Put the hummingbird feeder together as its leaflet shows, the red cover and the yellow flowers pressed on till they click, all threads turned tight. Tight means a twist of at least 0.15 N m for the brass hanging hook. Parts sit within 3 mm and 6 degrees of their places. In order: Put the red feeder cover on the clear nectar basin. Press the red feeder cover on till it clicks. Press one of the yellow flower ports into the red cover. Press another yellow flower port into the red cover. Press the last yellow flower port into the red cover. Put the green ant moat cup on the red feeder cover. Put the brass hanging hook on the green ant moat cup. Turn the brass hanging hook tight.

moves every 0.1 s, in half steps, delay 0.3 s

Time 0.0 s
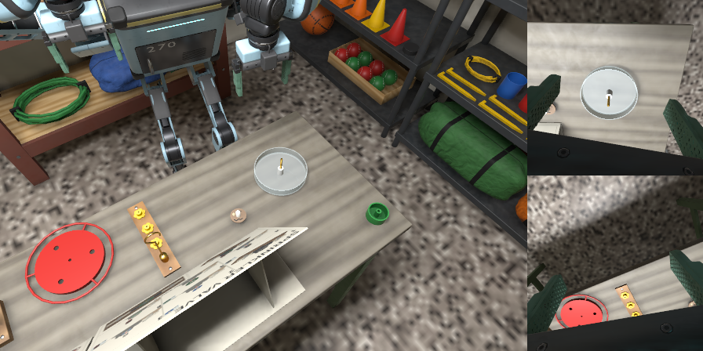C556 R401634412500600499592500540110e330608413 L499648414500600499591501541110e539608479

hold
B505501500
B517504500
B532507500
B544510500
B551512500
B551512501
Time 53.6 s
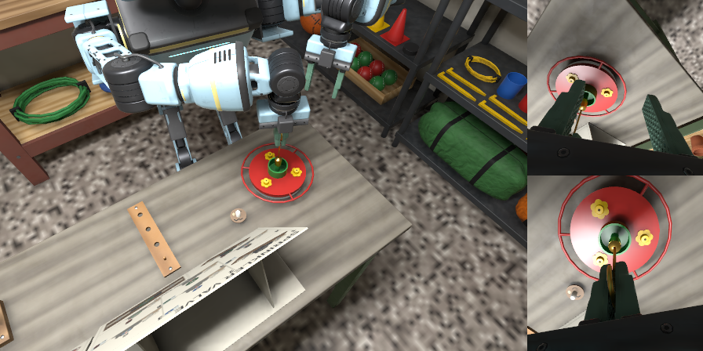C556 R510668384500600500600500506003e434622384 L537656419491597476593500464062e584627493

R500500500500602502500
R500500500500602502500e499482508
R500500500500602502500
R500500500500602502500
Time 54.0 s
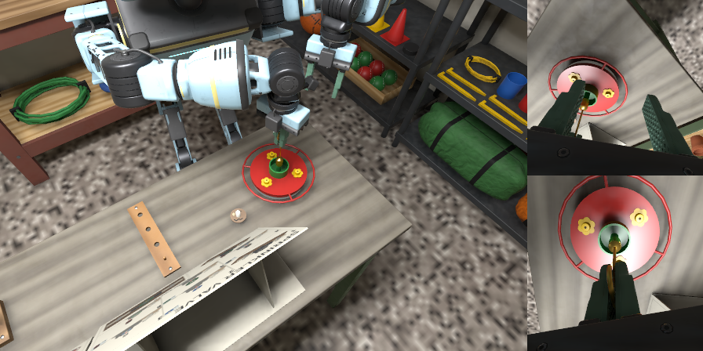C556 R511668384500600500569500428003e434619385 L537656419491597476593500464062e584627493

R500500500500602502500
R500500498500602502500
R500500498500602502500
R500500500500602502500e499480512
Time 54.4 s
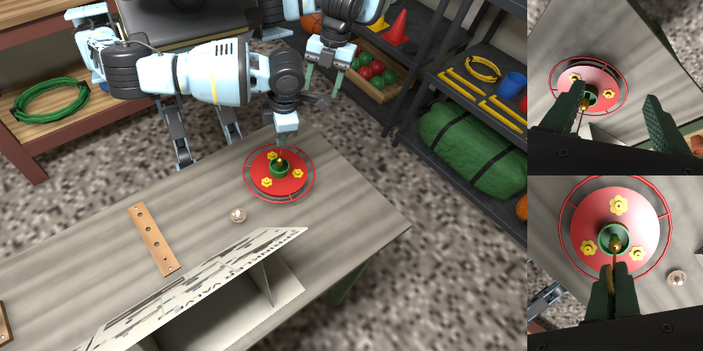C556 R511668384500600500499500400003e434615387 L537656419491597476593500464062e584627493

R500502500500602502500
R500502500500602502500
R500502500500602502500
R500502498500600502500
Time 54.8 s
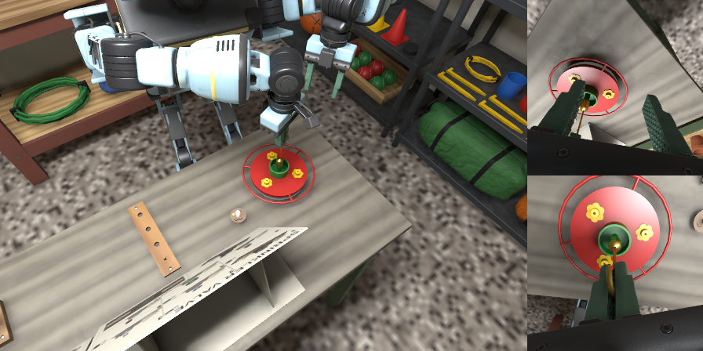C556 R511668384500600500429500430003e434611389 L537656419491597476593500464062e584627493

R500502498500602502500
R500502500500602500500e501478516
R500502500500594500500
R498502500502558500500
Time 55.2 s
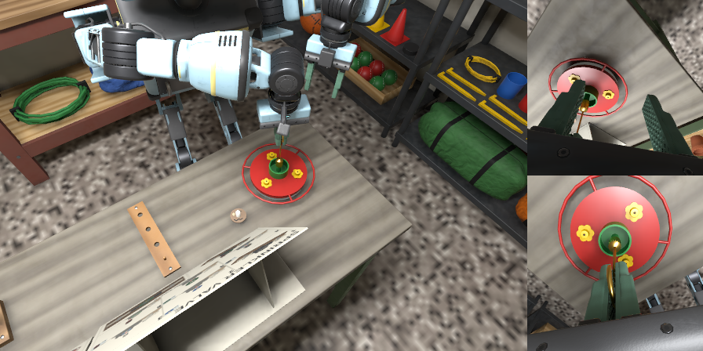C556 R511668384500600500401500489003e434609391 L537656419491597476593500464062e584627493

R498502500502522500500
hold
R500502500
R500502500500494500540
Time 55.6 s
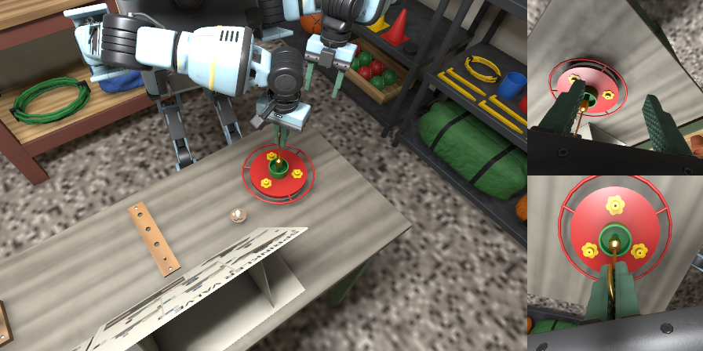C556 R511668384501600500410501544003e434605394 L537656419491597476593500464062e584627493

R500500498500474500540
R500500498502448500540
R500498498502420500530
R500498498500400498500
